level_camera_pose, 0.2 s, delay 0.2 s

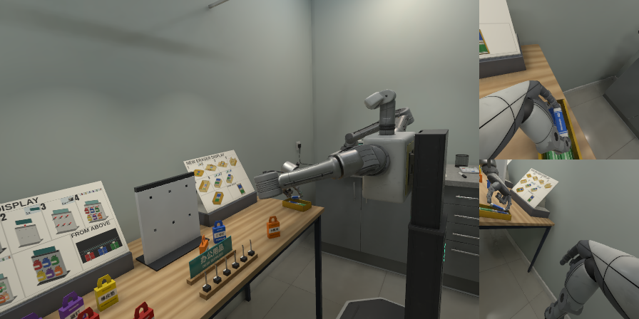R 648 427 1777, -17 98 -12, -97 -15 20, 61, tips 10 -2 134, 16 104 135, 7 47 80, -11 43 71. L 298 484 1424, 59 78 20, 66 -32 -68, 40, tips 12 -13 134, 16 -91 135, 7 -48 68, -12 -47 60. Base. Camera 553, -1 17 99, 100 7 0
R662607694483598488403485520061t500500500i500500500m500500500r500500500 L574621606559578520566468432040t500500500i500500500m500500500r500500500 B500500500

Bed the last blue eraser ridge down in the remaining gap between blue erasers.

L575628606559578521567468433025t501489499i500511500
